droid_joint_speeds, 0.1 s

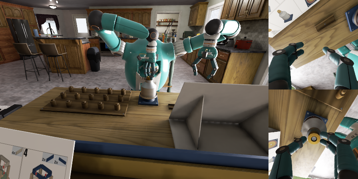R joints 142 50 -92 121 -62 74 77, 343 -16 165, 0 0 -100, -95 -30 0, 36, tips 0 -27 145, 12 27 147, -12 26 147. L joints 140 90 -98 117 -65 89 -77, 421 266 205, 1 0 -100, -65 -76 0, 52, tips 0 35 146, 12 -34 147, -12 -34 147. Torso joints 412. Base. Camera 1097 -114 423, -91 0 -42, 0 100 0

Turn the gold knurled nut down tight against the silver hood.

[-0.24, -0.05, 0.29, 0.01, -0.15, 0.22, -1.88, 0.70, 0.000, 0.000, 0.000, 0.000, 0.000, 0.000, 0.000, 0.000, 0.000, -0.01, 0.01, -0.01, 0.00, 0.00, -0.01, -0.01, 0.58, 0.000, 0.000, 0.000, 0.000, 0.000, 0.000, 0.000, 0.000, 0.000, 0.002, 0.000, 0.000, 0.00]
